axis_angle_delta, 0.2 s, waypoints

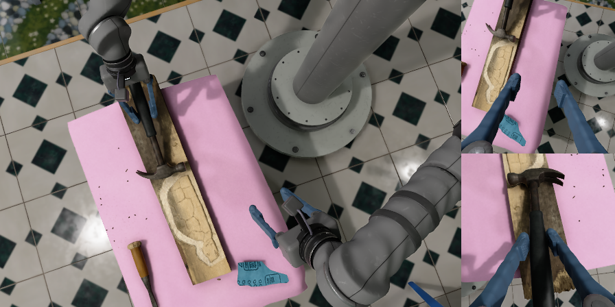R 504 -279 572, 30 39 -87, 86 -51 7, 29. L 484 103 723, -6 -51 -86, -92 37 -15, 60. Camera 518 20 1453, -9 -7 -99, -64 77 0

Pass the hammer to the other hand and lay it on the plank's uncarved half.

right position: -0.4 -0.8 -2.4; rotation: -0.73 -0.17 -0.67 1.5; gripper: 0.0
left rotation: 0.74 0.67 -0.05 0.1
